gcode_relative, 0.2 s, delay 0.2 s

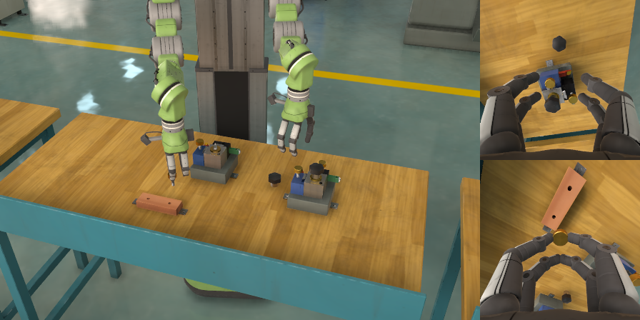R 556 -101 119, 1 0 -100, -95 -30 -1, 17, tips 19 -16 145, 18 18 146, -18 5 141, -18 -4 141. L 476 232 175, 0 0 -100, -88 48 0, 64, tips 19 40 147, 18 -40 147, -18 -40 147, -18 40 147. Base. Camera 1732 171 991, -82 -7 -57, -7 100 -2

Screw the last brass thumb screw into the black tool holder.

T1 G91 G1 X-26.4 Y10.8 Z13.4 A0.1 B0.3 C17.5 S3.0
T2 G91 G1 X0.0 Y0.0 Z0.0 A0.0 B0.0 C0.0 S64.1
